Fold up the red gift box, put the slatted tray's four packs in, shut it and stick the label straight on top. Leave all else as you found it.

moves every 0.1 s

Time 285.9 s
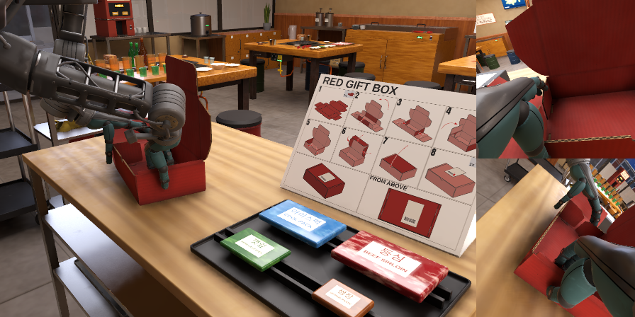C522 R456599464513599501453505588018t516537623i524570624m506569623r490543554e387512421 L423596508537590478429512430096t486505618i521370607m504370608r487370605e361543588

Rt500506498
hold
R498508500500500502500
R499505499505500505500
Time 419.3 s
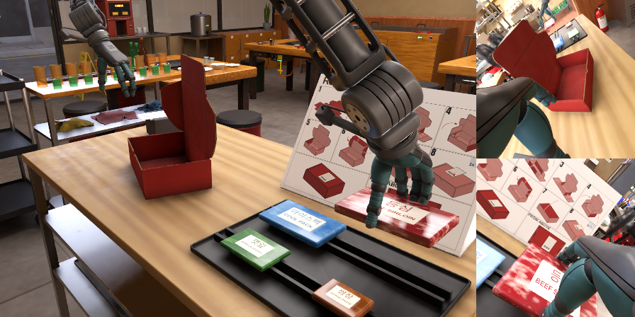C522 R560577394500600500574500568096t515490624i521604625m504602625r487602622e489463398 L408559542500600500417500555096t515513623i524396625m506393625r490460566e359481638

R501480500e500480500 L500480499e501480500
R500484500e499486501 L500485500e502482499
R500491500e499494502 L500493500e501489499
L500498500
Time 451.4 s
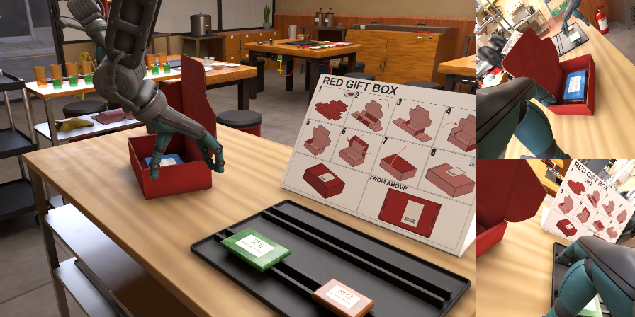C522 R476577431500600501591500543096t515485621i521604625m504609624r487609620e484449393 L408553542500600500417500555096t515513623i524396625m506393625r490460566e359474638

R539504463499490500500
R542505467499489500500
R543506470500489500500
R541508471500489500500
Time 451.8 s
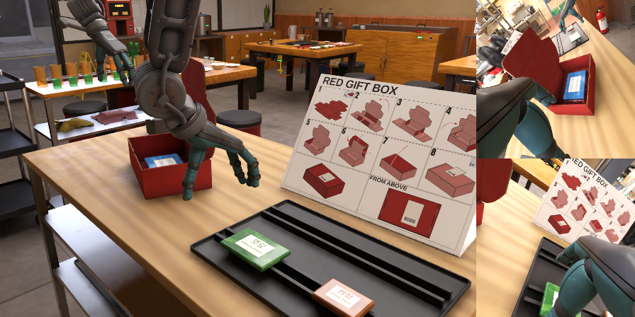C522 R493580416500600500583500556096t515485621i521604625m504609624r487609620e490444395 L408553542500600500417500555096t515513623i524396625m506393625r490460566e359474638

R538511473500489500500
R532512477500490500500
R519508486
hold
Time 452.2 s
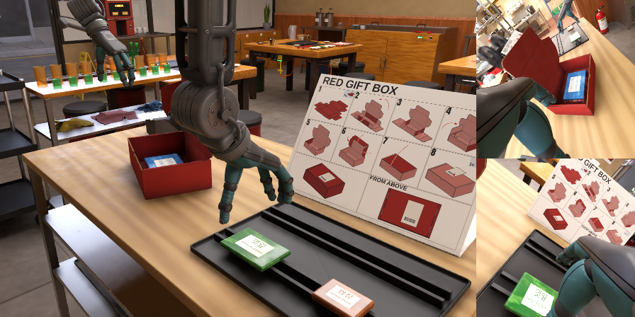C522 R506584407500600500575500566096t515485621i521604625m504609624r487609620e488447395 L408553542500600500417500555096t515513623i524396625m506393625r490460566e360474638

R500500500
hold
hold
hold
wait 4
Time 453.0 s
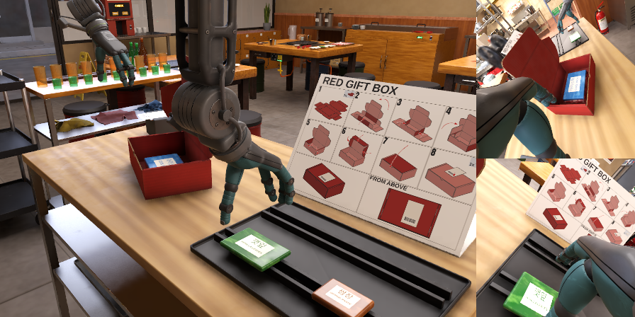C522 R506584407500600500575500566096t515485621i521605624m504609624r487609620e488447395 L408553542500600500417500555096t515513623i524396625m506393625r490460566e360474638

hold
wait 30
R499516499t500504502i500497501m500495501r500495501
R499532498500499500500
R497535499t500504502e481536501
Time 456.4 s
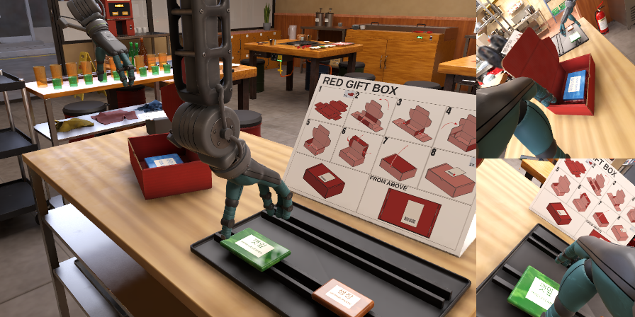C522 R506590406500600500575500567096t515488623i521601626m504605625r487606621e483454394 L408553542500600500417500555096t515513623i524396625m506393625r490460566e360474638

R500528500t500503501m500496501r500497501e487529504
R502523500t500503501
R499520499t500501500m500499500r500498500
R499512500t500501501m500499500
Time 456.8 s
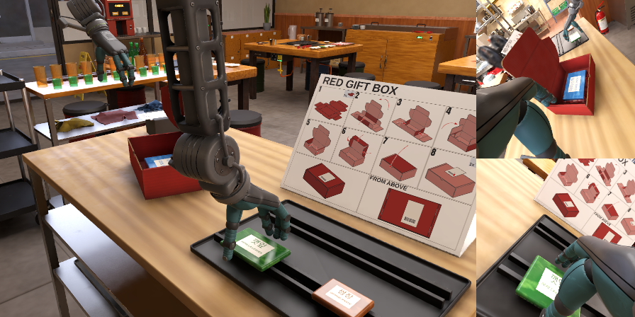C522 R506602406500600500574500567095t515491624i521600626m504602625r488602622e478465396 L408553542500600500417500555096t515513623i524396625m506393625r490460566e360474638

hold
hold
hold
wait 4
Rt500504501i500499500m500496500r500495500
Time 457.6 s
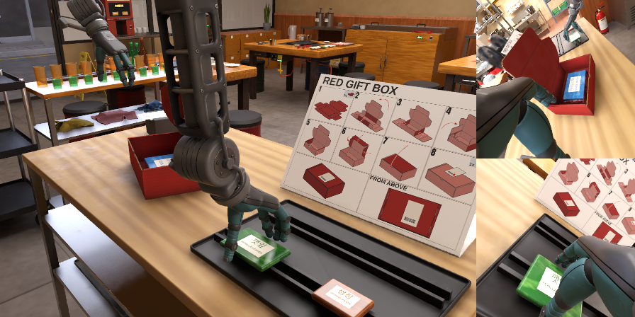C522 R505602406500600500574500567094t515492624i521600626m504601626r488602621e478466396 L408553542500600500417500555096t515513623i524396625m506393625r490460566e360473638

hold
Rt500504500m500496500r500495500
Rm500495500r500495500
Ri501504498r500495500
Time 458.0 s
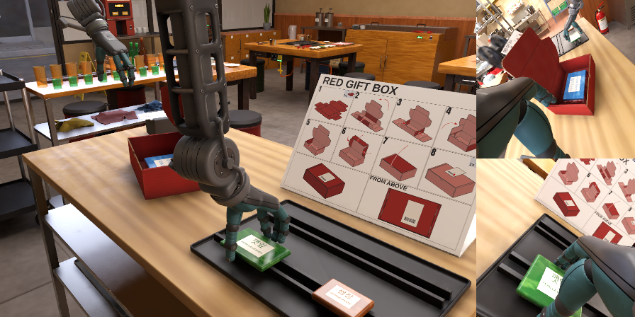C522 R505602406500600500574500567083t515497625i520595627m504595625r488595621e478466396 L408553542500600500417500555096t515513623i524396625m506393625r490460566e360473638

Rt500502499i501504498m500495500r500495500
Rt500505500i501509498m500495500r500495500
Rt500506500m500495500r500495500
Rt500505500m500495500r500495500
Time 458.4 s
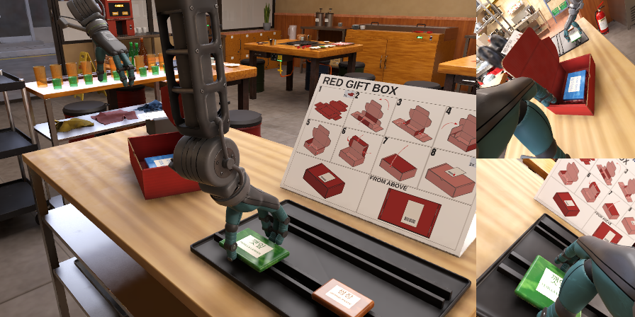C522 R505602406500600500574500567079t516502624i521601626m504590626r488589621e478466396 L408553542500600500417500555096t515513623i524396625m506393625r490460566e360473638

Rt499500500i500504499m500495500r500495500
Rt500506500i500499500m500499499r500503500
Rt500518500i499493502m500497499r500505500
Rt501529499i499487503m500495499
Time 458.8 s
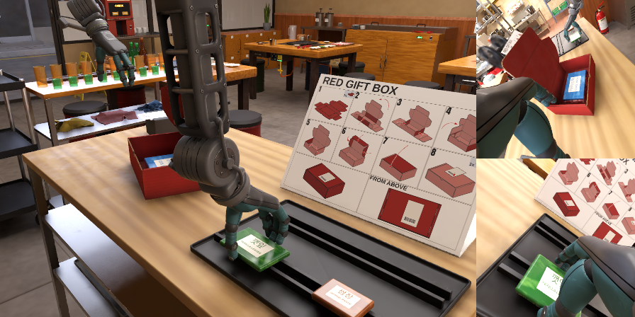C522 R505602406500600500574500567076t516504624i521600626m504590625r487591621e478466396 L408553542500600500417500555096t515513623i524396625m506393625r490460566e360473638

Ri499488502m500490499r500499500
R501498500t499523498i500490502m500483499r500493500
R501491500
R500482500i500492501r501493500
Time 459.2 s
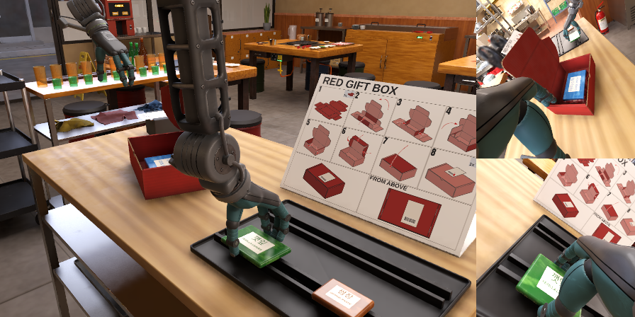C522 R506600406500600500574500567070t517507625i520594628m503591625r487591621e478465396 L408553542500600500417500555096t515513623i524396625m506393625r490460566e360473638

R498471501t499524497m501485498
R493465505500502500500
R481468514500506500500
R468476524500509500500
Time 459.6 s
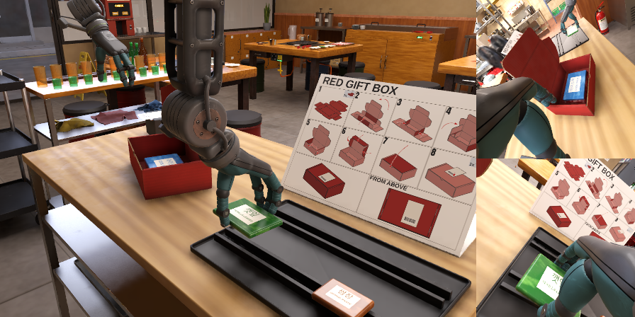C522 R502587409500600500577500564070t517507625i520592628m503590625r488590621e485451394 L408553542500600500417500555096t515513623i524396625m506393625r490460566e360473638

R460484530500511500500
R458488531500512500500t498525497i500495501m501486499
R458490532500512500500
R459491534500511500500
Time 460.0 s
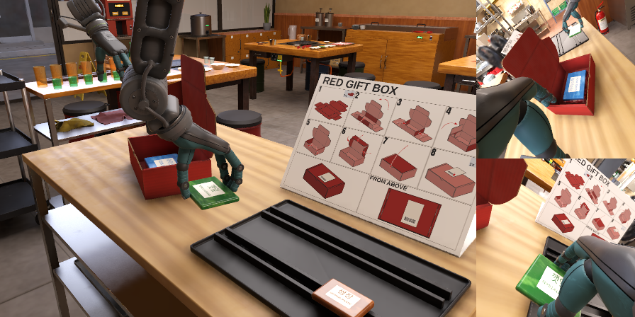C522 R485581422500600500587500550070t517507625i520593628m504591625r488590621e485448394 L408553542500600500417500555096t515513623i524396625m506393625r490460566e360473638

R463492537501510500500
R467494540501508500500
R472496543500506500500t497525497
R476498546500504500500
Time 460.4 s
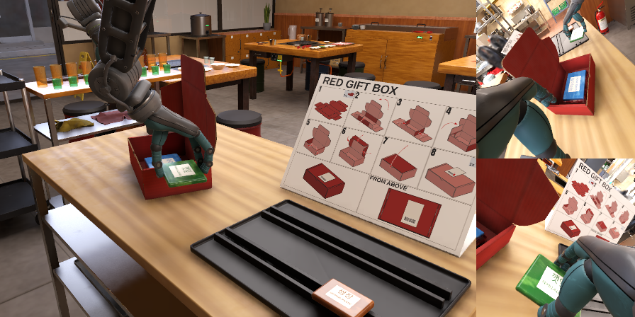C522 R470579438500600500592500539070t516507625i520593628m504591625r488590621e478454392 L408553542500600500417500555096t515513623i524396625m506393625r490460566e360474638

R481499547
R484500547
R486501548
R487502549
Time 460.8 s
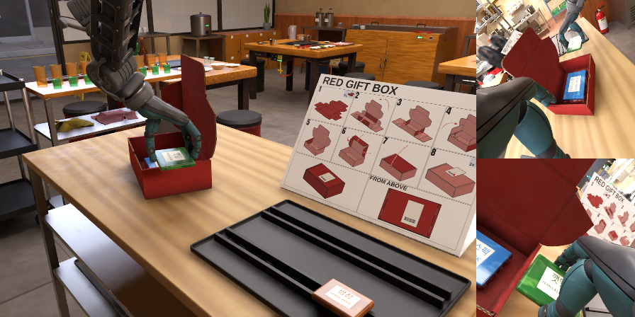C522 R462579461500600500593500537070t516507625i520593628m504591625r488590621e467465392 L408553542500600500417500555096t515513623i524396625m506393625r490460566e360474638

R487502549
R486502548
R487501548e477534517
R487502547e478533520
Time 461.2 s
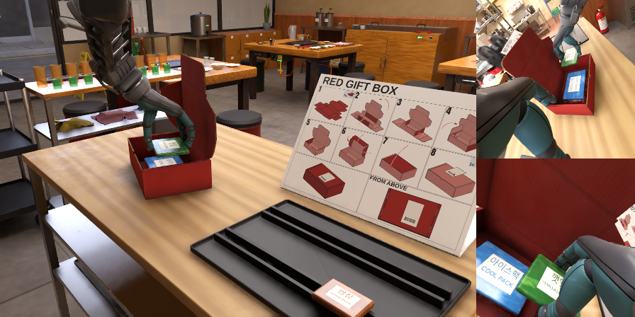C522 R457579482500600500593500538070t516507625i520593628m504591625r488590621e456479398 L408553542500600500417500555096t515513623i524396625m506393625r490460566e360474638

R489503543
R489505538500501501500
R490506535
R491506530
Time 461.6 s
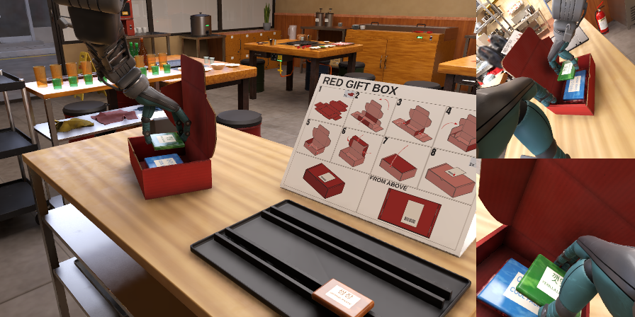C522 R452581498500600500593500537070t516507625i520593628m504591625r488590621e447491407 L408553542500600500417500555096t515513623i524396625m506393625r490460566e360474638

R495503518
hold
hold
hold
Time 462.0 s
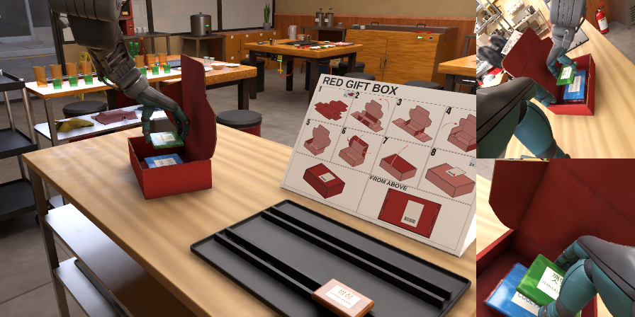C522 R451582501500600500593500537070t516507625i520593628m504591625r488590621e445494410 L408553542500600500417500555096t515513623i524396625m506393625r490460566e360474638

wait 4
Rt497525497m501486498r500494501
hold
hold
Ri501495500r500495500
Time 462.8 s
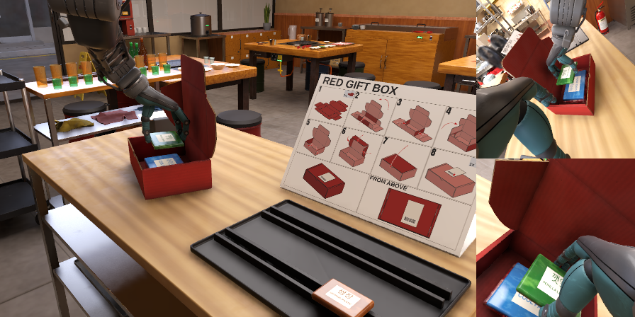C522 R451582501500600500593500537070t515507625i520593628m504591625r487591622e445494410 L408553542500600500417500555096t515513623i524396625m506393625r490460566e360473638

hold
hold
hold
hold
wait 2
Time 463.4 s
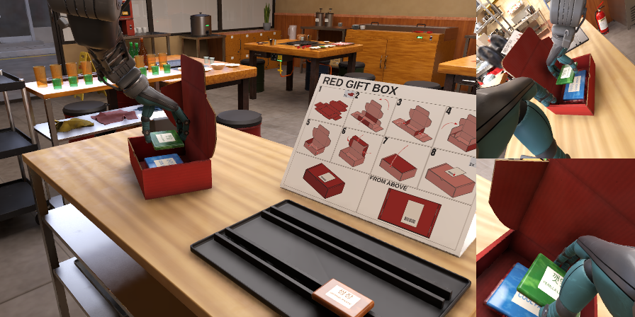C522 R451582501500600500593500537070t514507625i521592627m504591625r487591622e445494410 L408553542500600500417500555096t515513623i524396625m506393625r490460566e360473638

R500513503
R500526505
R500532504
R500531501t500525497i499496501
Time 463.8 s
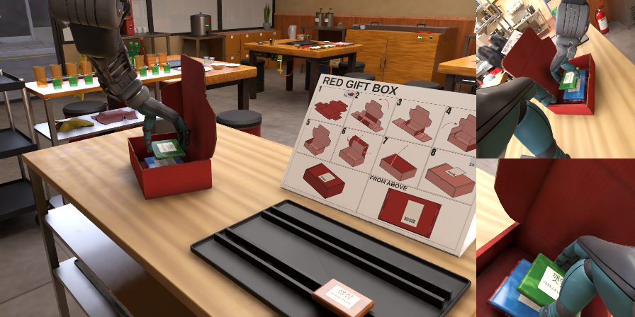C522 R451591502500600500593500537070t514507625i521592627m504591625r487591622e444497414 L408553542500600500417500555096t515513623i524396625m506393625r490460566e360474638

R500525499
R500517500
R500508500
R500503500
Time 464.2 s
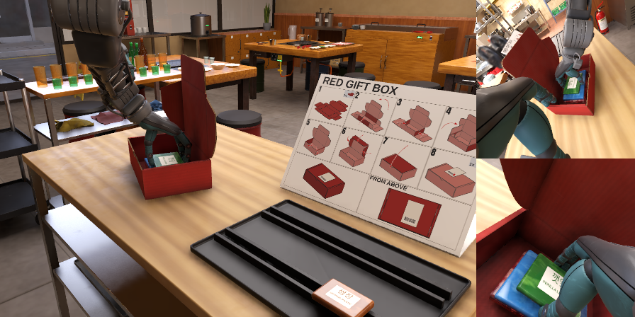C522 R452598502500600500593500537070t515507625i520593628m504591625r487591622e443499417 L408553542500600500417500555096t515513623i524396625m506393625r490460566e360473638

R500502500500500500500
hold
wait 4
Rt499519499i500497501m501489500r500496500
Rt499506500i500499500m500496500r500499500
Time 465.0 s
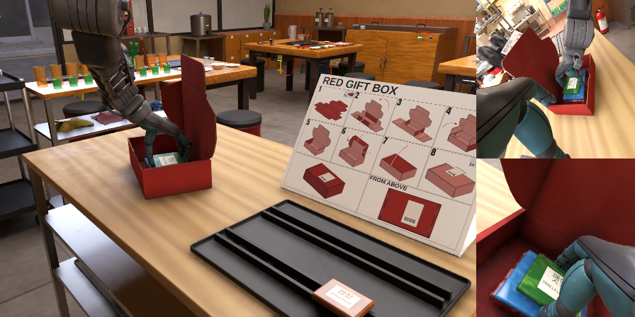C522 R452598502500600500593500537070t515507625i520593628m504591625r487591622e443500418 L408553542500600500417500555096t515513623i524396625m506393625r490460566e360474638

Rt500499500i500501500m500501500r500501500
Rt500497500i500503499m500503500r500503500
Rt500496500i500506499m500506500r500506500
Rt500489499i501514495m500509500r500507500
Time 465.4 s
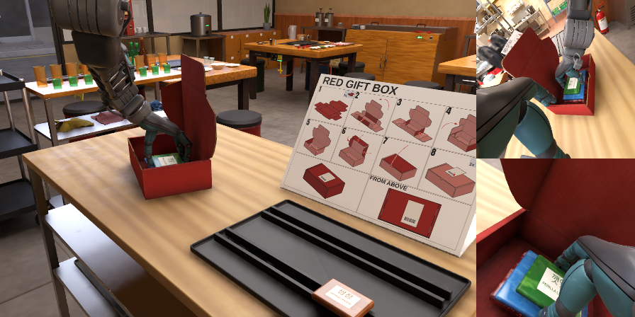C522 R452598502500600500593499537075t515503624i520594628m504593625r487593622e443500418 L408553542500600500417500555096t515513623i524396625m506393625r490460566e360474638

Rt500488499i501519493m500506500
Ri501510496m500502500
R500497499t500498500i500501500r501501500
R500481499t500502500i500495501
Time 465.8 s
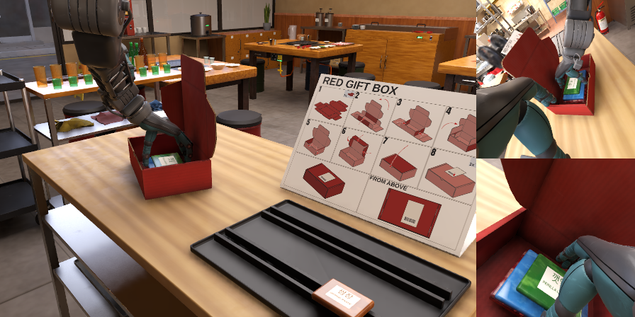C522 R452598502500600500593500537095t515491624i521604625m504599625r487599622e443500417 L408553542500600500417500555096t515513623i524396625m506393625r490460566e360473638

R499465497t500503501i500495501
R501460486i500496500
R505464472
R508472460t500501500
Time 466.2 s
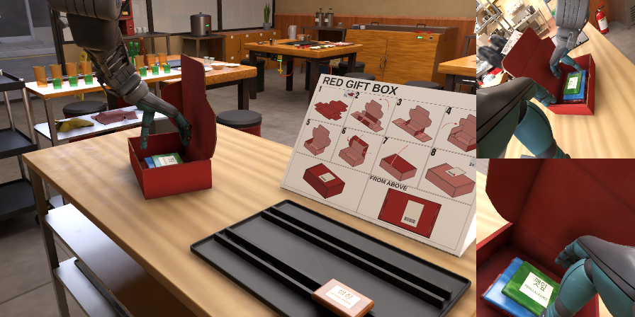C522 R452583496500600500593500537090t515494624i521599625m504599625r488599622e446491408 L408553542500600500417500555096t515513623i524396625m506393625r490460566e359473638

R511481453
R512489449
R514494448
R515497448
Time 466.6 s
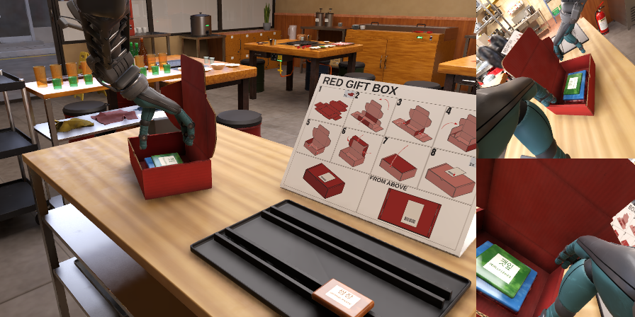C522 R457578475500600500593500537089t515495624i521599625m504599625r488599622e458475396 L408553542500600500417500555096t515513623i524396625m506393625r490460566e359473638

R516498449
R516499448
R516499448
R518498449
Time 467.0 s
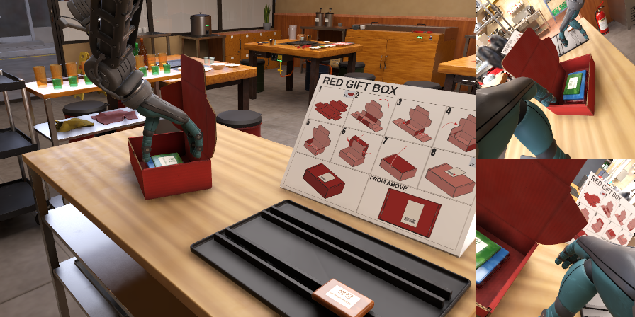C522 R464577453500600500593500537089t515495624i521599625m504599625r488599622e471461391 L408553542500600500417500555096t515513623i524396625m506393625r490460566e359473638

R520497450500499500500
R522495452500498500500
R525494453499497500500e533476509
R530492456499497500500
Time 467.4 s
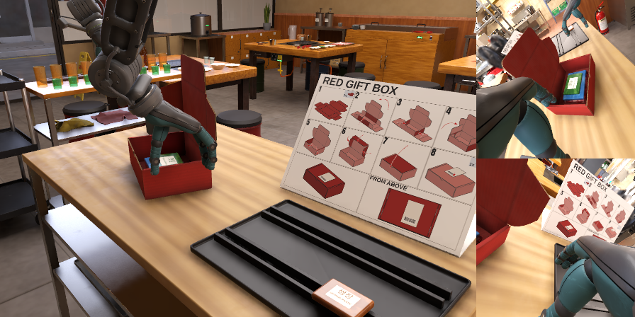C522 R471576435500600500592500539089t515495624i521599625m504599625r488599622e484449393 L408553542500600500417500555096t515513623i524396625m506393625r490460566e359473638

R535490459500496499500
R535489461500495500500
R537489463500494500500
R539488465500494500500
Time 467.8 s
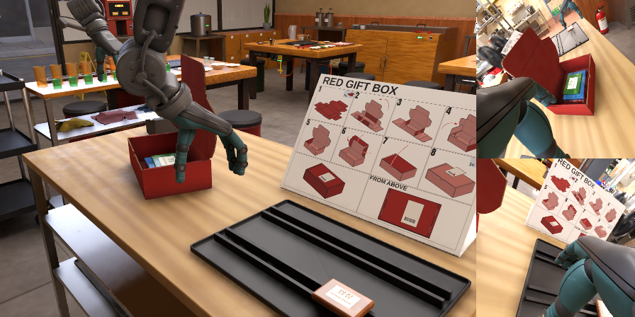C522 R486571418500600500589500545089t515495624i521599625m504599625r488599622e495438398 L408553542500600500417500555096t515513623i524396625m506393625r490460566e359473638

R539487465500494500500
R539487466500494500500
R540488466500494500500
R539488466499494500500
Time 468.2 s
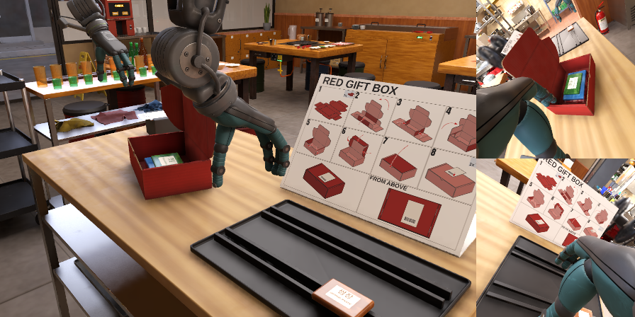C522 R505566401500600501584500554089t515495624i521599625m504599625r488599622e500432402 L408553542500600500417500555096t515513623i524396625m506393625r490460566e359473638

R539487465499494500500
R538488466500494500500
R538489467500495500500
R536491468500495500500
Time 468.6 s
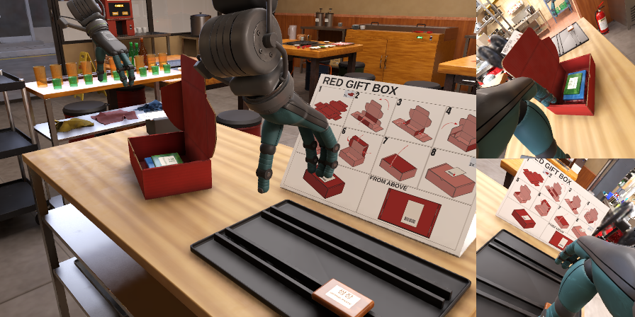C522 R521561387500600500579500561089t515495624i521599625m504599625r488599622e501431403 L408553542500600500417500555096t515513623i524396625m506393625r490460566e359473638

R535492470500495500500
R533494470500495500500
R531496473500495500500
R519498482
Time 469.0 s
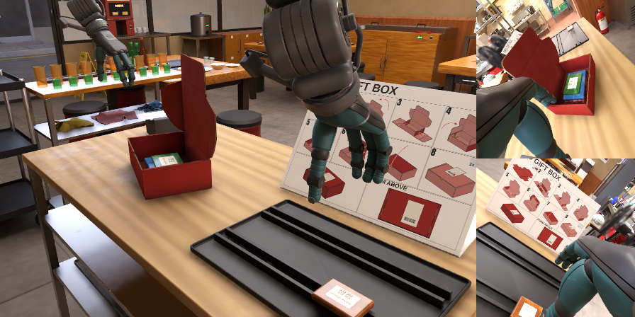C522 R534558375499600500575500566089t515495624i521599625m504599625r488599622e497437400 L408553542500600500417500555096t515513623i524396625m506393625r490460566e360473638

hold
hold
hold
hold
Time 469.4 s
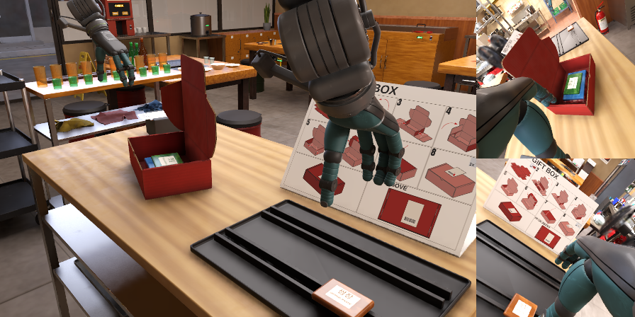C522 R537558372500600500574500567089t515495624i521599625m504599625r488599622e496438399 L408553542500600500417500555096t515513623i524396625m506393625r490460566e360474638

hold
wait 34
R500504500e500503500 L500504500e500504500
R500510500e500510500 L500510500e500510500
R500518500e499518500 L500518500e500518500
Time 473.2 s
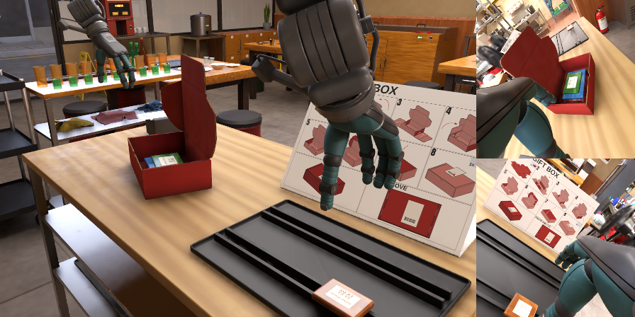C522 R537560373500600500574500567089t515495624i521599625m504599625r488599622e496440399 L408555542500600500417500555096t515513623i524396625m506393625r490460566e360475638

R500524500e498524499 L500524500e500522499
R500526500e496526498 L500526500e501523499
R499523499e497523498 L500523500e501521500
R501520500e500520500 L500520500e500520500
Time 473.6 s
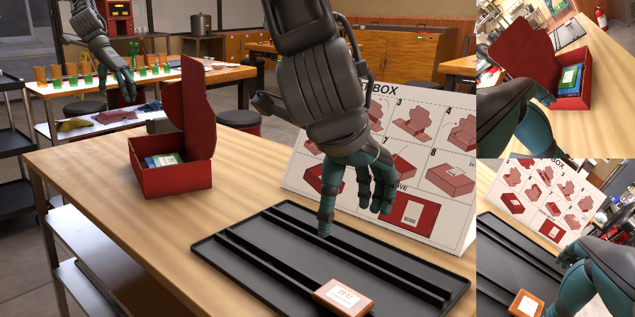C522 R537569373500600500574500567089t515495624i521599625m504599625r488599622e495450398 L408564542500600500417500555096t515513623i524396625m506393625r490460566e360485638

R501521500e500520500 L500520500e500521500
R500521500e501521500 L499521500e500522500
R500522500e501522500 L499522500e500523500
R499521499e502521501 L500521500e499522500
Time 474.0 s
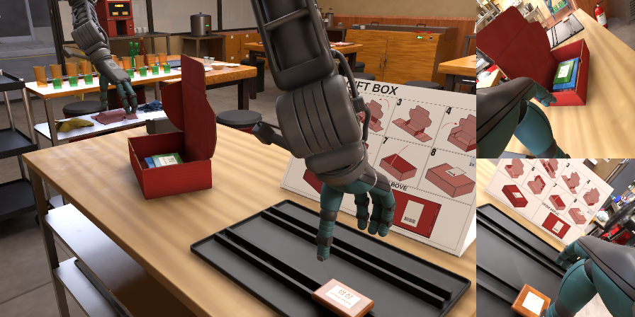C522 R537579373500600500574500567089t515495624i521599625m504599625r488599622e495459398 L408574542500600500417500555096t515513623i524396625m506393625r490460566e360494638

R500518500e504517502 L501518500e499520500
R500510500e505510503 L500510500e499514501
Re502503501 Le500505501
hold
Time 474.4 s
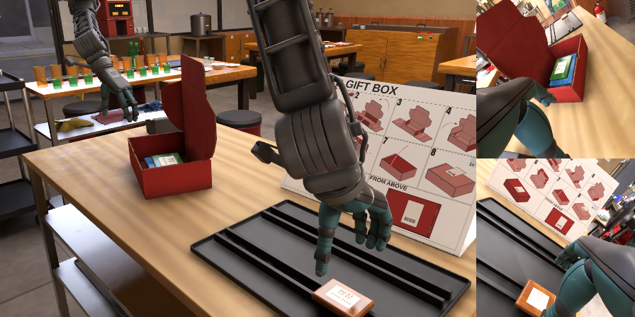C522 R537584372500600500574500567089t515495624i521599625m504599625r488599622e496464399 L408579542500600500417500555096t515513623i524396625m506393625r490460566e359500638

hold
hold
hold
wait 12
R500503500t500501500i500498500m500498500
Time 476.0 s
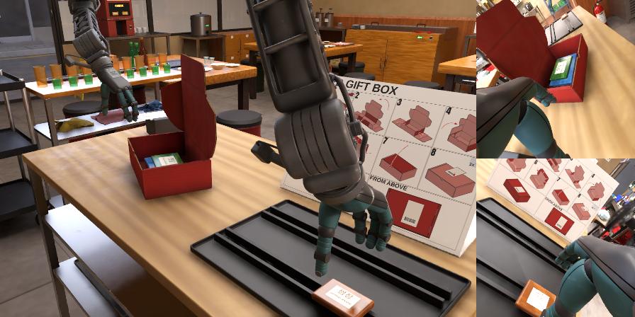C522 R537584372500600500574500567089t515495624i521599625m504599625r488599622e496464399 L408579542500600500417500555096t515513623i524396625m506393625r490460566e360500638

R499517500500499500500t500505500i500494500m500495500r500496500
R498531499t500505500m500495500
R498534499t500505500i500496500m500495500r500496500
R499528500t500506500i500496500r500496500
